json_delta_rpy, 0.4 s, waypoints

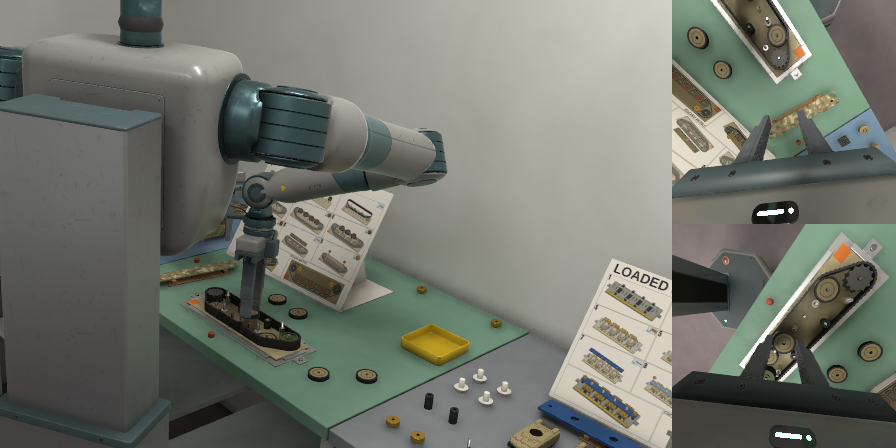R 432 -47 860, -14 0 -99, 99 2 -14, 42. L 629 132 927, 0 0 -100, -52 86 0, 51. Base. Camera -1062 -639 1658, 90 25 -35, 30 -95 8

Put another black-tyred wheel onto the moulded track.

{"right": {"position": {"x": -0.8, "y": -2.3, "z": -17.8}, "grip": 0.25}, "left": {"position": {"x": -0.2, "y": 0.1, "z": 0.1}}, "base": {"forward": 0.1, "left": 0.1, "turn_left": 0.0}}
